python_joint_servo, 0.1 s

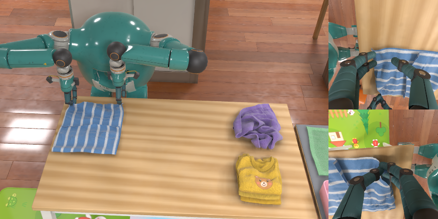R joints 135 74 -68 130 117 -95 -91, 380 -139 822, -5 0 -100, -100 2 5, 0, tips 0 -5 145, 12 -1 145, -12 4 146. L joints 145 61 -72 123 -61 94 98, 378 68 854, -2 1 -100, 100 3 -2, 33, tips 0 27 144, 12 -24 148, -12 -22 148. Torso joints 221. Base. Camera 1665 271 1993, -73 -1 -68, -3 100 2
right.servo_j([2.349, 1.293, -1.187, 2.267, 2.039, -1.660, -1.580])
right.gripper.move(0.000)
right.move_thumb(0.000, -0.005, 0.145)
right.move_index(0.012, -0.001, 0.145)
right.move_middle(-0.012, 0.004, 0.146)
left.servo_j([2.528, 1.067, -1.260, 2.144, -1.064, 1.636, 1.705])
left.gripper.move(0.033)
left.move_thumb(0.000, 0.027, 0.144)
left.move_index(0.012, -0.024, 0.148)
left.move_middle(-0.012, -0.022, 0.148)
torso.move(0.221)
base.move(0.000, 0.000, 0.000)

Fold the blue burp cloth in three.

right.servo_j([2.335, 1.299, -1.187, 2.303, 2.021, -1.639, -1.560])
right.move_thumb(0.000, 0.005, 0.140)
right.move_index(0.012, -0.006, 0.142)
right.move_middle(-0.012, -0.006, 0.142)
left.servo_j([2.532, 1.063, -1.259, 2.181, -1.078, 1.619, 1.742])
left.gripper.move(0.040)
left.move_thumb(0.000, 0.029, 0.144)
left.move_index(0.012, -0.027, 0.148)
left.move_middle(-0.012, -0.028, 0.147)
